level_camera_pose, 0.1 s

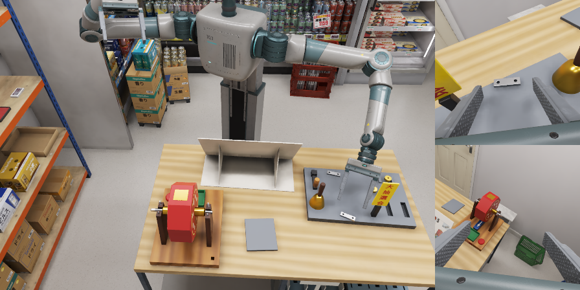R -360 605 1139, 18 51 -84, -93 -20 -32, 128. L 512 1141 769, -33 64 -69, -90 0 44, 88. Base. Camera 1216, -2 72 69, 100 3 0
R410651535518551416407480468128 L628785442467564431410500544088 B500500500

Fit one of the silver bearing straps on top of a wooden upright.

L627787440465564432411500545088
